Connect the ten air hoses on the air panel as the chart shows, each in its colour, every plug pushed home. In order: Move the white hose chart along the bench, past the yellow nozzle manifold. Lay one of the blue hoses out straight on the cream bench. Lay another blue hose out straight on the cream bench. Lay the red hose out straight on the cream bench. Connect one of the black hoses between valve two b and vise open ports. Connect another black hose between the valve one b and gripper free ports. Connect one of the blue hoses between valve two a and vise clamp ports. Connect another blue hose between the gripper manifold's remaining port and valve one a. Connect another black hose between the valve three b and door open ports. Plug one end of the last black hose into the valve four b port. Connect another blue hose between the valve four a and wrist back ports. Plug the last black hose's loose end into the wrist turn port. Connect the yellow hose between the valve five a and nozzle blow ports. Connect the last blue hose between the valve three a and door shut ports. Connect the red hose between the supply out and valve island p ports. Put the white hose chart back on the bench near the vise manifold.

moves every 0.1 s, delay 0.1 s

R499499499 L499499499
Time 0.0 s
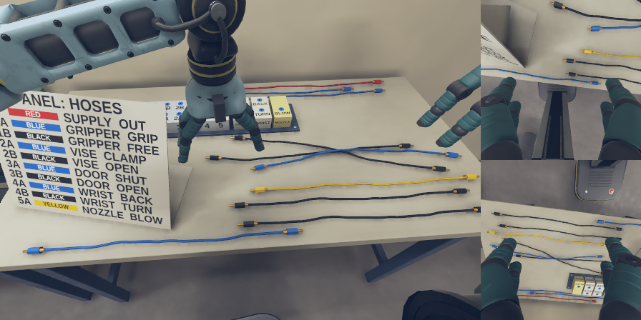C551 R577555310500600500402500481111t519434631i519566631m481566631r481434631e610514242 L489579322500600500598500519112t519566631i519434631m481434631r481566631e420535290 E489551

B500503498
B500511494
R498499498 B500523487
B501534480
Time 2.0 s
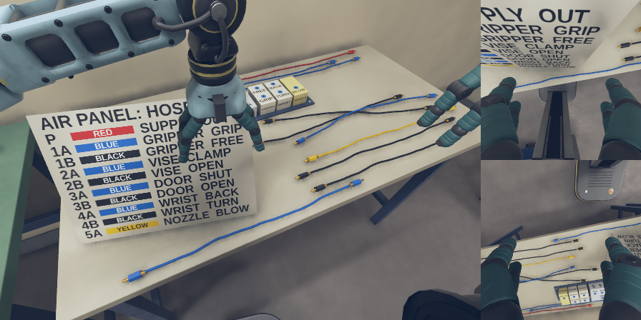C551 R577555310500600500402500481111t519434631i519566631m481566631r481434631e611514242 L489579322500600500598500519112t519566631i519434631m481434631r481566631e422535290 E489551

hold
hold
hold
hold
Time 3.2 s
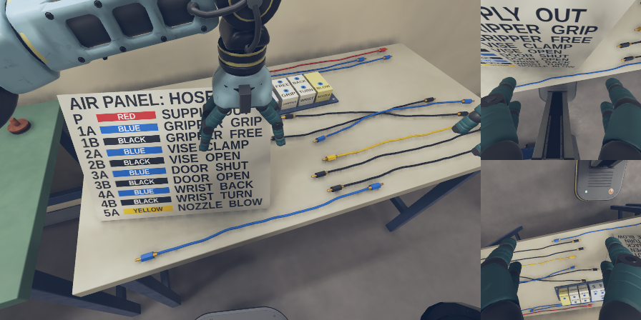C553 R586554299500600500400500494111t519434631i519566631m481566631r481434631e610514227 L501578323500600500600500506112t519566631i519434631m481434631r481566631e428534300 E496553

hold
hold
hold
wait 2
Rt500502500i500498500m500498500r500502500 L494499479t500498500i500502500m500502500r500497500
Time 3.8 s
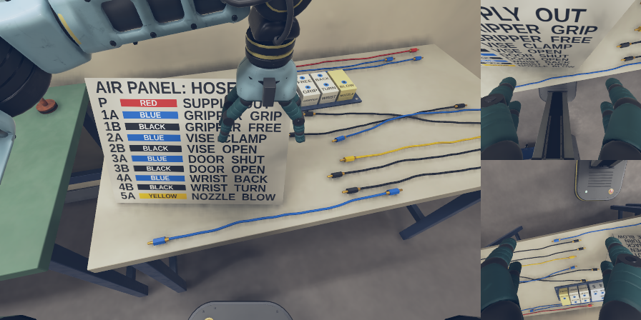C554 R590554293500600500400500501111t519434631i519566631m481566631r481434631e609513220 L506578323500600500600500499112t519566631i519434631m481434631r481566631e433534305 E500554

R499499499501500501500t500512500i500488500m500488500r500512500 L490500462499499499500t500488500i500512500m500512500r500488500
R498500499504497505500 L486500459496495497500t500488500i500512500m500512500r500488500
R497501500507494509500t500511500i500489500m500489500r500511500 L485500470491489494500t500489500i500511500m500511500r500489500
R495504502509492513500t500511499i500490499m500490499r500510499 L482500483487485491500t500489500i500511500m500511500r500489500
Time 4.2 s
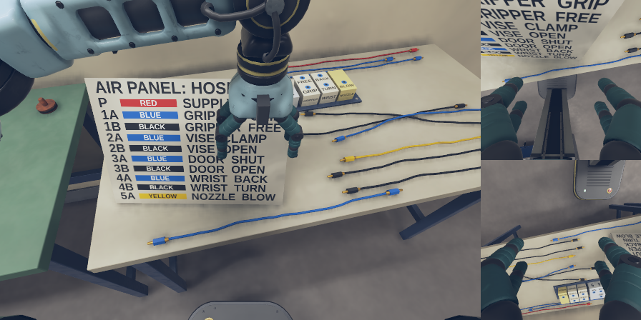C554 R590554293497600502400497500094t519445631i519555632m481555632r481445632e610514220 L504578313502600498600498502094t519555631i519444631m481444631r481555631e429534304 E500554

R492507506510491515500t500511500i500489500m500489500r500511500 L478501492485482490500t500489500i500511500m500511500r500489500
R489510509511491515500t500511500i500489500m500489500r500511500 L470502496484481490500t500489500i500511500m500511500r500489500
R485512511511491515500t500512500i500488500m500488500r500512500 L463503498484481490500t500489500i500511500m500511500r500489500
R482514513511492515500t500512500i500489500m500489500r500511500 L455503500485481490500t500489500i500511500m500511500r500489500
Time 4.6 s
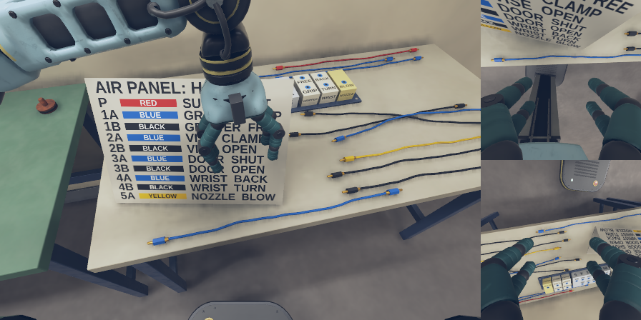C554 R588557296480597512402482489068t519459631i519543631m481543631r481457631e613522217 L497578310514598484597489522069t519542631i519457632m481457631r481543631e417538303 E500554

R480516515510492515500t500512500i500489500m500489500r500511500 L450503501485482489500t500489500i500511500m500511500r500489500
R478519518510492515500t500511500i500488500m500488500r500512500 L444504503485482489500t500488500i500511500m500511500r500488500
R476521520510492514500t500505500i500489500m500489500r500511500 L440505504485482489500t500495500i500511500m500511500r500489500
R475522521510492514500t500504500i500494500m500494500r500506500 L438505506485481490500t500495500i500506500m500506500r500494500
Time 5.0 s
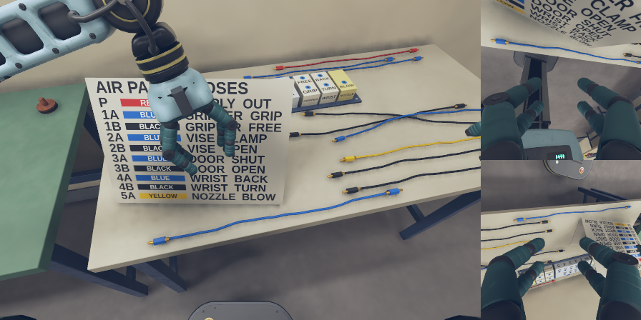C554 R581562301463590520408467477041t519473631i519530632m481530632r481470632e617529217 L481579311530591473589483543042t519527632i519469632m481469632r481530632e400545296 E500554

R474523521510492513500t500503499i500496499m500496499r500504499 L437506506485481490500t500498499i500502499m500502499r500498499
R474523521510492513500t500510498i500488497m500488497r500512497 L437507506486482489500t500493498i500508498m500508498r500492498
R474523521510493513500t500501500i500498500m500498500r500502500 L439508506486482489500t500499500i500502500m500502500r500498500
R474522520509493513500 L441509506486482489500i500501500m500501500
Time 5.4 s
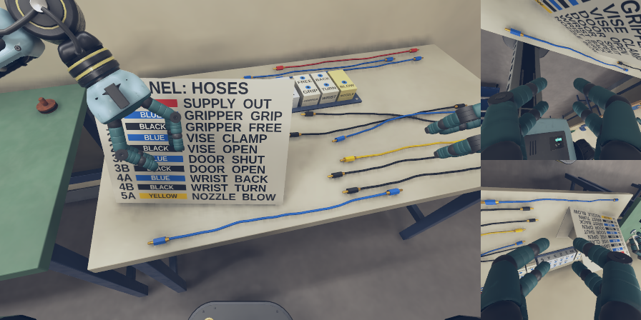C554 R573570309447581525417457464025t519480630i519521630m481521630r481479630e620534220 L462581313548582467575482564030t519522630i519476631m481476631r481523631e384552281 E500554

R475522520509494512500i500504501m500504501r500496501 L443510506486481489500
R476522520509494512500t500498500 L446511506487481488500r500501500
R476522519509494511500t500499500 L448511505487482488500
R476522518509494511500 L450512505487482488500
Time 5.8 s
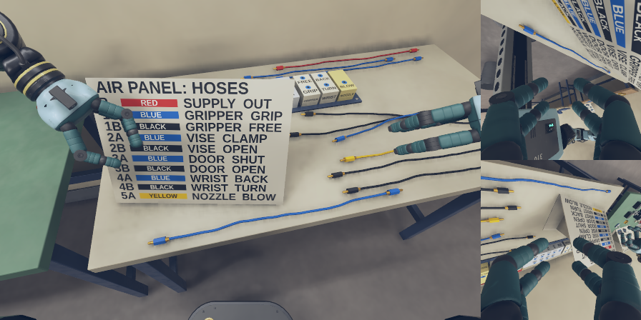C554 R565577316435570528426450454031t519476631i519524631m481524631r481476631e622539226 L445584316565569468557484580032t519524631i519476631m481476631r481524631e375555267 E500554

R477522518508494511500 L451513505487482488500
R477522518508494511500 L452514505487482488500
R478522518508495511500 L454515505487482488500
R478521517508495510500 L456515505487482489500
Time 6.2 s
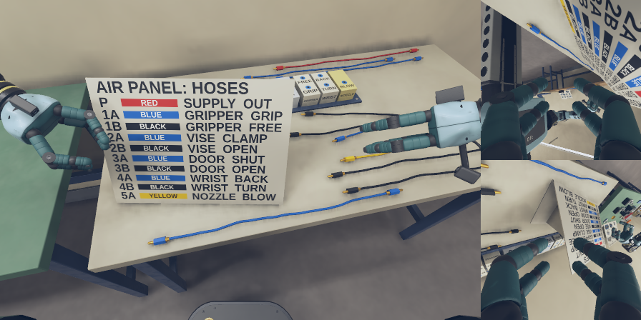C554 R557584322425559529437446444032t519476631i519524631m481524631r481476631e624545233 L429588318579554473538491592032t519524631i519476631m481476631r481524631e372556258 E500554

R479520517508495510500 L459515505487482489500
R479519516508495510500 L462514505486482488500
R481518515509495511500 L465513505486482488500
R482516514509495511500 L468512506486483488500
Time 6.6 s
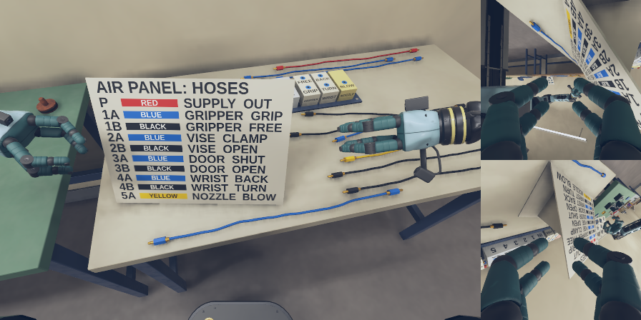C554 R550590328417547529447445436032t519476631i519524631m481524631r481476631e624551241 L416592320590540483518502598032t519524631i519476631m481476631r481524631e371557255 E500554

R484515513509495511500 L472511506485483488500
R485513512508495511500 L476510506485483489500
R486512511508494511500 L479508506484483489500
R488510509508494511500 L483507507484484489500
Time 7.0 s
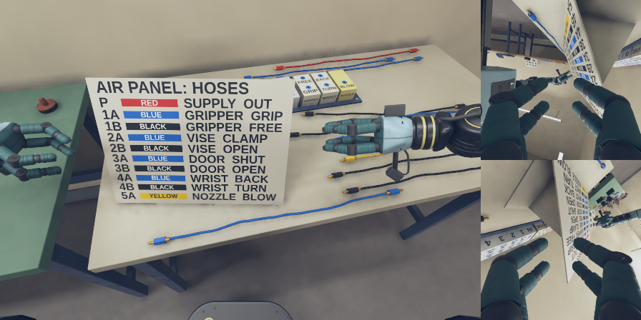C554 R544595333410534527458446427032t519476631i519524631m481524631r481476631e624559248 L407596323597525496500517598032t519524631i519476631m481476631r481524631e371559254 E500554

R489509508509494512500 L486506507483484489500
R491507507509494512500 L491505508482485490500
R491506506509494512500 L496503510482486491500
R489503507507495510500 L505502519485489493500e502502508
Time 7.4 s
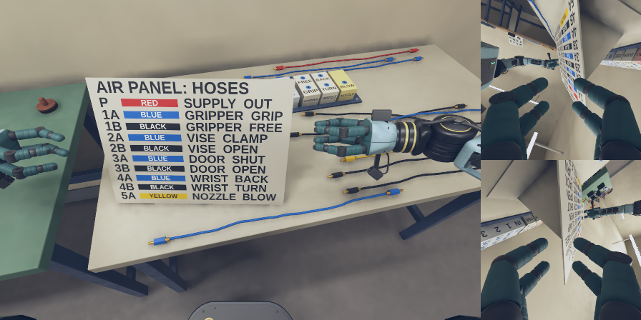C554 R540597336405519523471449419032t519476631i519524631m481524631r481476631e621566254 L403597326599514509486537592032t519524631i519476631m481476631r481524631e371560254 E500554

R486502508505497507500 L513501529490492495500
R483500510 L520499539
R483500510 L522499542
R487500507 L517499531499499500500
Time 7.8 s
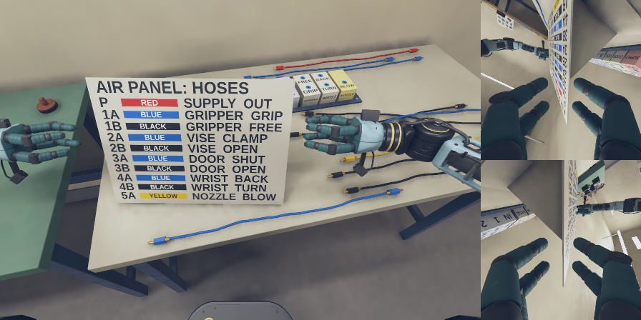C554 R536598339403511520478451416032t519476631i519524631m481524631r481476631e618572259 L406598336598510516481548586032t519524631i519476631m481476631r481524631e373562258 E500554

R493499503500500500500 L511499517
hold
R500499498
hold
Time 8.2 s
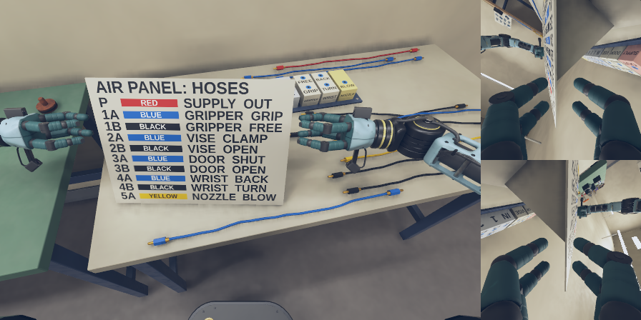C554 R533598340403511520478451416032t519476631i519524631m481524631r481476631e617574261 L410598342598510516481549585032t519524631i519476631m481476631r481524631e375564264 E500554

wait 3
L500499498
R501499498
hold
hold
R501500499
L501499499
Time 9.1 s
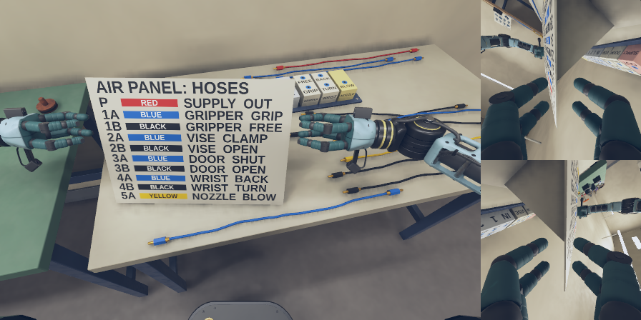C554 R533598340403511520478451416032t519476631i519524631m481524631r481476631e617574261 L410598342598510516481549585032t519524631i519476631m481476631r481524631e375563264 E500554

hold
R495500499t500505500i500495500m500495500r500505500 L507499499t500495500i500505500m500505500r500495500
R486500499 L516499499
R477499499t500505500i500495500m500495500r500505500 L525499499t500494500i500505500m500505500r500495500
R472499500t500503499i500495498m500495498r500505498 L530499499t500498500i500501500m500501500r500498500
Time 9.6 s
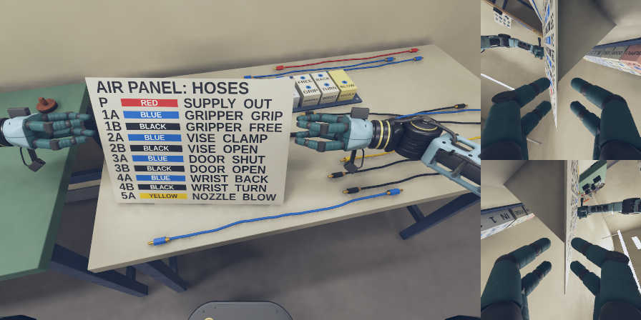C554 R531598340403511520478451416024t519480631i519520631m481520631r481480631e617574261 L413598342598510516481549585024t519520631i519479631m481479631r481521631e375563264 E500554

R469499500501500500500t500511496i500483494m500483494r500517494 L532499499t500493498i500510497m500510497r500490497
R469499500t500504499i500493498m500493498r500507498 L533499499t500499500i500502500m500502500r500498500
R474500499t500509497i500487495m500487495r500513495e492504512 L528499499t500495498i500507498m500507498r500493498
Rt500495502i500508503m500508503r500492503 Lt500502500i500498501m500498501r500503501
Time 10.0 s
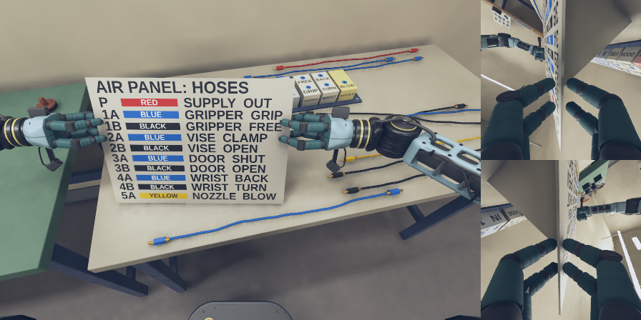C554 R521598340402510520478452415006t519487629i519510628m481510628r481490628e614577265 L423598342598510516481549585015t519515631i519485630m481485630r481515630e374563262 E500554

Lt500502501i500498501m500498501
Ri500511504m500511504r500490504 L503500498
R500499499i500505502m500505502r500495502
Rt500499501i500501501m500501501r500499501
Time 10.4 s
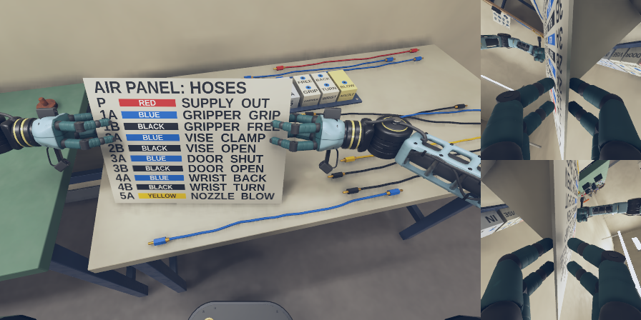C554 R518598340403511520478452415017t519483630i519517631m481517631r481483631e613577266 L426598342598510516481549585017t519517631i519483631m481483631r481517631e374563262 E500554

Rt500504501i500495500m500495500r500505500 L500499499t500494499i500504500m500504500r500496500
Rr500506500 Lt500494499
Rt500505500i500494500m500494500r500506500 Lt500495500i500504500m500504500r500496500
Rt500506500i500495500m500495500r500506500 Lt500496500i500504500m500504500r500496500
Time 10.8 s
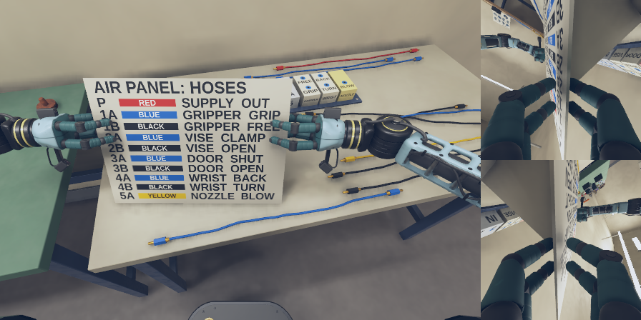C554 R518598340403511520478452415011t519486631i519514631m481514631r481486631e613577266 L426598342598510516481549585010t519512631i519486631m481486631r481514631e374563262 E500554

Rt500506500i500495500m500495500r500506500 Lt500496500i500504500m500504500r500496500
Rt500506500i500495500m500495500r500506500 Lt500495500i500504500m500504500r500496500
Rt500505500i500495500m500495500r500506500 Lt500496500i500504500m500504500r500496500
Rt500502499i500498499m500498499r500503499 Lt500501500i500504500m500504500r500496500
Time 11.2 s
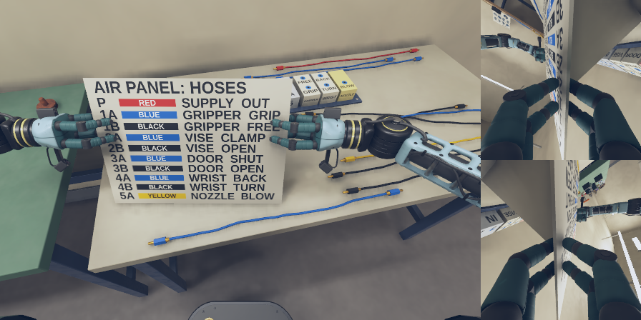C554 R518598340403511520478452415001t519492632i519509632m481509632r481492632e613577266 L426598342598510516481549585001t519508631i519490631m481490631r481510631e374563262 E500554

Rt500514492i500479488m500479488r500521488 Lt500501500i500499500m500499500r500496500
Rt500526482i500463471m500463471r500537470 Li500499500m500499500r500498501
Rt500533474i500455457m500456457r500544456 Lt500486493i500520489m500520489r500481490
Ri500457459m500457459 Lt500474484i500537474m500537474r500465474
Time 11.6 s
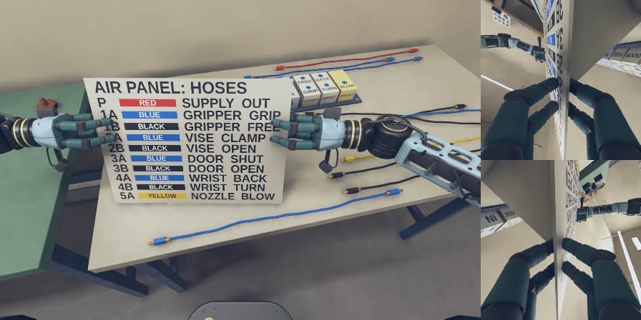C554 R518598340403510520478452415000t519494630i519507630m481507630r481494631e613577266 L426598342598510516481549585002t519508631i519490631m481490631r481508632e374563262 E500554

Rr500543457 Lt500468475i500545458m500545458r500457457
Rt500531476 Lt500469476i500543459m500543459r500458458
Li500543460m500542460
Lt500469477i500542460
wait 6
R501499499 L500499499
R501497499 L500497499
R501495499 L500495499
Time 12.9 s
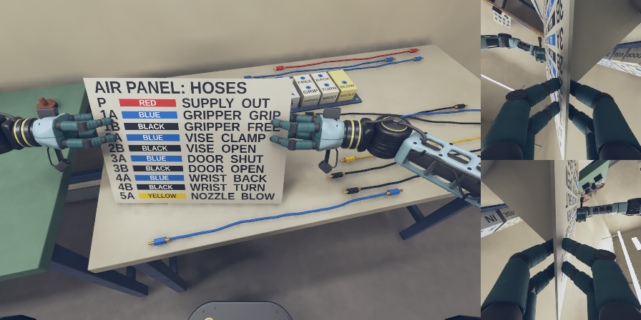C554 R518598340402510520478452415000t519495630i519507630m481506630r481494631e613577267 L426598342598510516481549585000t519506630i519494630m481494630r481506631e374563262 E500554

R501494499 L500494499
R501493499 L500493499
hold
hold
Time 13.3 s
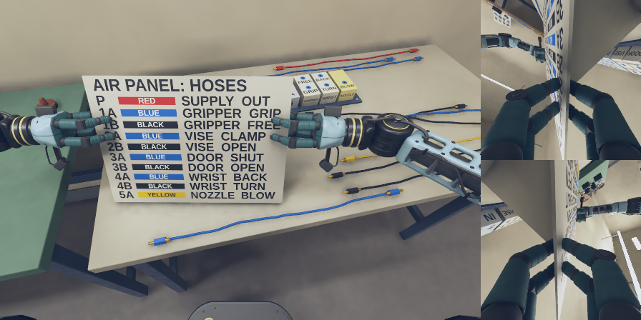C554 R518596340402510519478452415000t519495630i519507630m481506630r481494631e613577266 L426596342598510516481549585000t519506630i519494630m481494630r481506631e374562261 E500554

hold
hold
R503480498 L502480498
R508463497 L506463497
R524457494500500500500 L523456494
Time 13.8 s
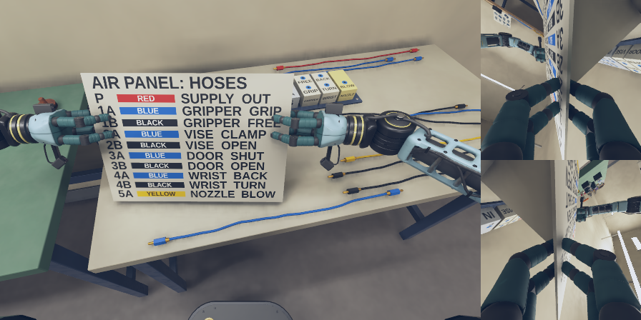C554 R518594340402510520478452415000t519495630i519507630m481506630r481494631e614576266 L426594342598510516481549585000t519506630i519494630m481494630r481506631e374562261 E500554

R542464491 L541463490
R557474489 L556473488
R564481488 L563480487
R566485487 L565483486
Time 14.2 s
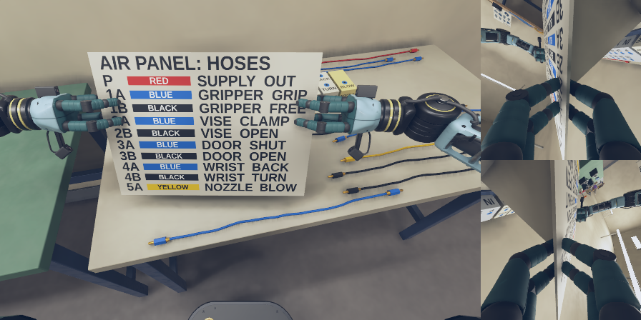C554 R531582338403511520478451415000t519495630i519507630m481506630r481494631e619569261 L439582339598511516481549585000t519506630i519494630m481494630r481506631e372559257 E500554

R566486487 L565485485
R566486487 L565486485501499500500
R566486487 L565486485e504499514
R567486487 L565486485
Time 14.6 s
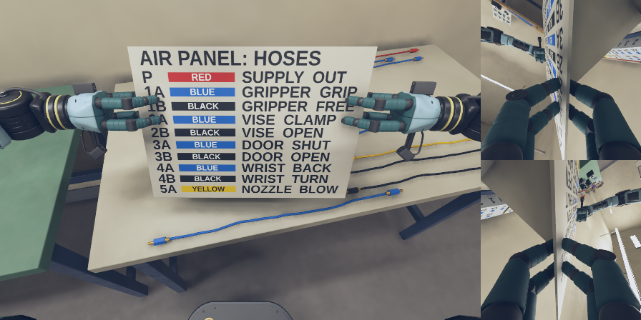C554 R552578334403511520478451415000t519495630i519507630m481506630r481494631e623560251 L460578335598510516481549585000t519506630i519494630m481494630r481506631e372558258 E500554

R563487487 L562486486
R546490490500499500500 L545490489
hold
hold
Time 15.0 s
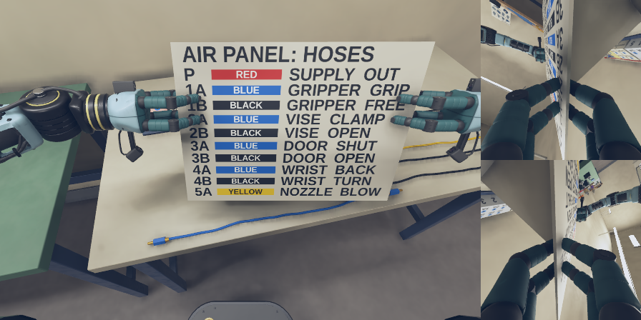C554 R570574330402510519478451415000t519495630i519507630m481506630r481494631e624555244 L478574332598510517480548585000t519506630i519494630m481494630r481506631e374559264 E500554

hold
hold
Rm500458460r500543456
B501499500
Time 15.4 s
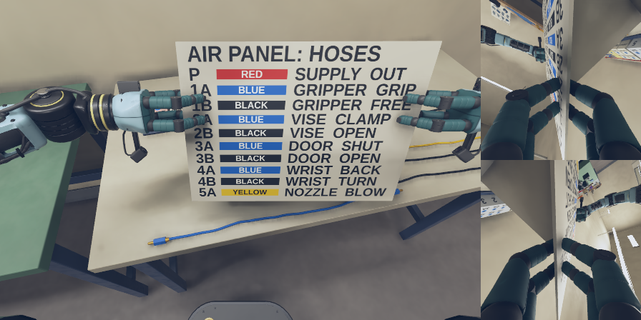C554 R571574330402510519479452415000t519495630i519507630m481506630r481494631e624555244 L479574331598510517480548585000t519506630i519494630m481494630r481506631e375559265 E500554

B502495501
B505490502
R502500499 B508484503
Lm500542461r500458457 B512479504
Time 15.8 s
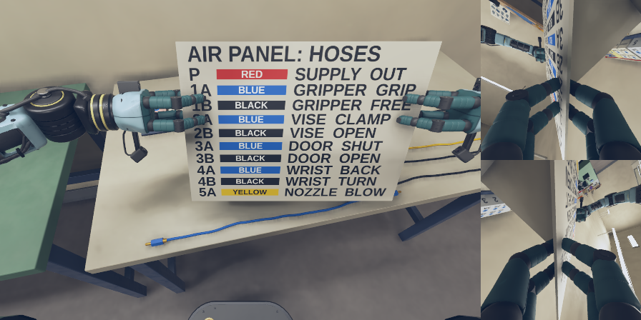C554 R571574330402511519479452415000t519495630i519507630m481506630r481495631e624555244 L479574331598510517481548585000t519506630i519494630m481494630r481506631e375559265 E500554

B515473505
L501499499 B517468505
B519463506
B522459507
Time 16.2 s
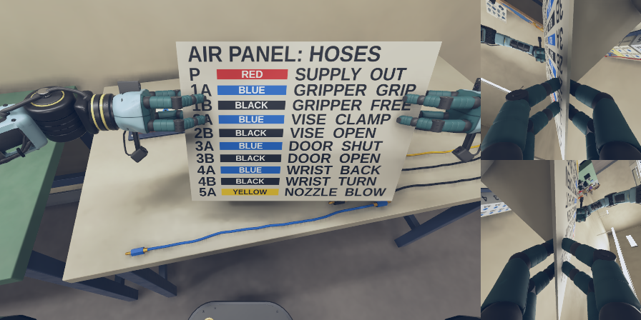C554 R571574330402510519479451415000t519495630i519507630m481506630r481495631e623555243 L479574331598510517480549585000t519506630i519494630m481494630r481506631e373559264 E500554

B525454508
B527450509
B529447510
B530444510
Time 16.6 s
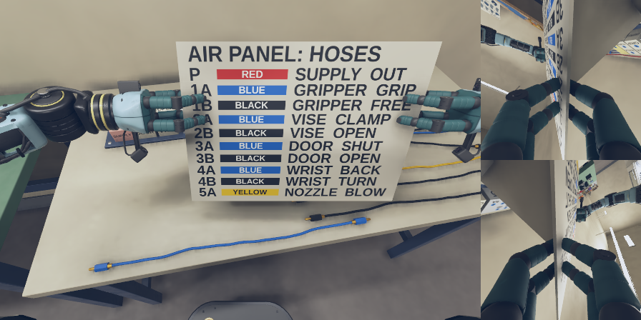C554 R571574330402510519479451415000t519495630i519507630m481506630r481495631e622555243 L479574331598510517480548585000t519506630i519494630m481494630r481506631e372559264 E500554

B532440510
B534437511
B535435512
B535434512
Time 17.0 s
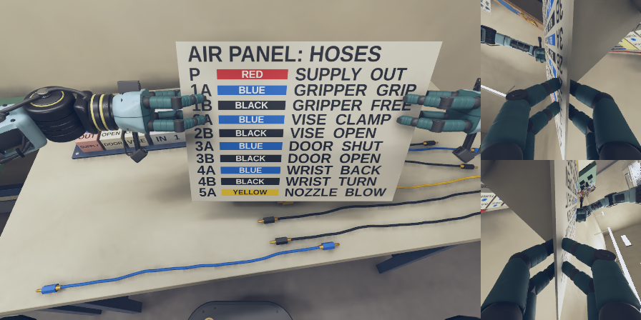C554 R571574330402510519479452415000t519495630i519507630m481506630r481495631e621555242 L479574331598510517480548585000t519506630i519494630m481494630r481506631e371559264 E500554

B536433512
B537432512
B537432512
B537432512
